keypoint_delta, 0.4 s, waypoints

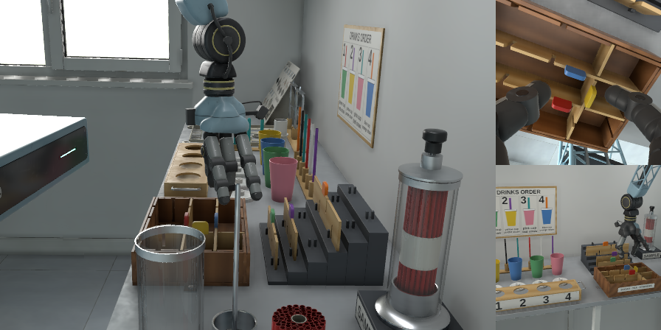R -47 325 991, 2 100 -3, 35 -4 -93, 56, tips 0 -41 175, 30 122 159, 0 38 178, -30 120 161. Camera 1323, 1 28 96, 100 -3 0

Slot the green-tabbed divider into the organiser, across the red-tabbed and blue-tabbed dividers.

R524502505461500474546499534t500500500i500502498m500500500r500503497
